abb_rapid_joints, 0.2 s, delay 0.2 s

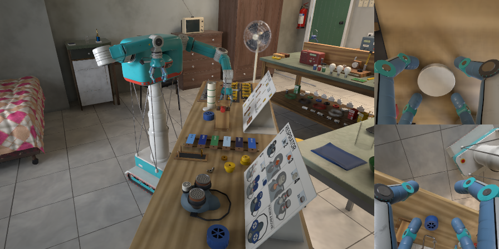R joints 75 76 -51 130 106 -98 -28, 338 -267 285, 0 0 -100, -17 98 0, 65, tips 0 -39 123, 39 0 123, 0 39 123, -40 0 123. L joints 61 46 -73 84 -105 75 36, 494 236 12, 0 -2 -100, 97 -25 0, 64, tips 0 38 123, 39 0 123, 0 -39 123, -39 0 123. Torso joints 454. Base. Camera 1427 -1268 707, -59 68 -44, 76 65 -2
T_ROB_R: MoveAbsJ [75.4,75.9,-51.3,129.7,106.0,-97.9,-27.6], vmax, fine, tool0;
T_ROB_R: g_MoveTo 64.8;
T_ROB_R: Set_thumb [0.0,-39.0,122.6];
T_ROB_R: Set_index [38.9,0.0,122.6];
T_ROB_R: Set_middle [0.0,39.2,122.8];
T_ROB_R: Set_ring [-39.8,0.0,123.4];
T_ROB_L: MoveAbsJ [61.2,45.5,-73.1,83.8,-104.7,74.5,35.8], vmax, fine, tool0;
T_ROB_L: g_MoveTo 63.8;
T_ROB_L: Set_thumb [0.0,38.5,122.9];
T_ROB_L: Set_index [38.6,0.0,122.6];
T_ROB_L: Set_middle [0.0,-38.7,122.9];
T_ROB_L: Set_ring [-38.5,0.0,123.0];
Set_torso [454.2];
Set_base [0.0,0.0,0.0];

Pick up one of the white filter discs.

T_ROB_R: g_MoveTo 65.0;
T_ROB_R: Set_thumb [0.0,-38.3,122.6];
T_ROB_R: Set_index [38.4,0.0,122.6];
T_ROB_R: Set_middle [0.0,38.7,122.8];
T_ROB_R: Set_ring [-39.7,0.0,123.5];
T_ROB_L: MoveAbsJ [61.2,45.5,-73.1,83.9,-104.7,74.5,35.8], vmax, fine, tool0;
T_ROB_L: g_MoveTo 41.0;
T_ROB_L: Set_thumb [0.0,26.5,122.9];
T_ROB_L: Set_index [27.4,0.0,122.6];
T_ROB_L: Set_middle [0.0,-26.7,123.0];
T_ROB_L: Set_ring [-26.5,0.0,123.0];
